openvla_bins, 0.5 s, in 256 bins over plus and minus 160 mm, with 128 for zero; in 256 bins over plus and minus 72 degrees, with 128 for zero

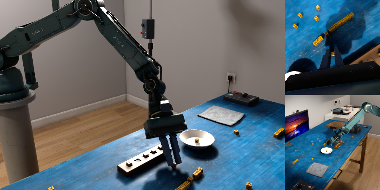R 85 178 684, 22 92 -32, -94 12 -31, 12. Camera 1216, -1 -94 -33

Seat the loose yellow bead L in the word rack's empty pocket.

128 121 125 128 128 128 0
